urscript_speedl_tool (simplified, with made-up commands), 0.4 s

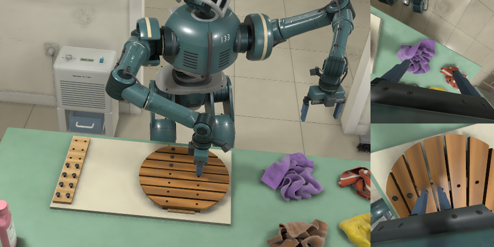R 137 1381 1347, 1 100 1, -6 1 -100, 26. L 544 1201 1452, 0 100 0, 98 0 18, 110. Base. Camera 2218, 4 66 75, 100 -6 0

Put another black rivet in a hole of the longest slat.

right: speedl(in_tool([-0.158, 0.009, -0.063, 0.00, 0.00, 0.00]), a=5)
right: rq_move(193)
left: speedl(in_tool([0.000, 0.000, 0.000, 0.00, 0.00, 0.00]), a=5)
left: rq_move(0)
set_base([0.000, 0.000, 0.000])
